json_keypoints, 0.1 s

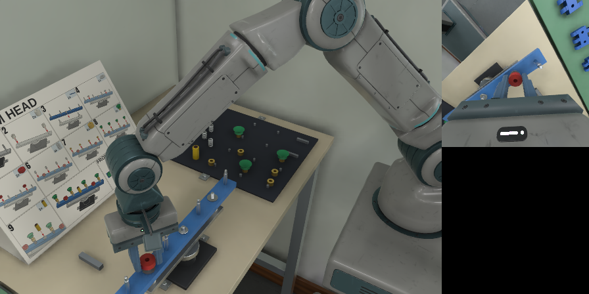R 445 409 117, 0 0 -100, 54 84 0, 28. Base. Camera 97 761 738, 40 -69 -60, -86 -51 2
{"arm": {"points": [445.5, 409.2, 236.7, 432.0, 388.6, 116.8, 458.3, 429.2, 116.6]}, "base": [0.0, 0.0, 0.000]}

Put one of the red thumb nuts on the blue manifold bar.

{"arm": {"points": [445.5, 409.4, 231.5, 439.7, 400.7, 111.5, 450.6, 417.5, 111.5]}}
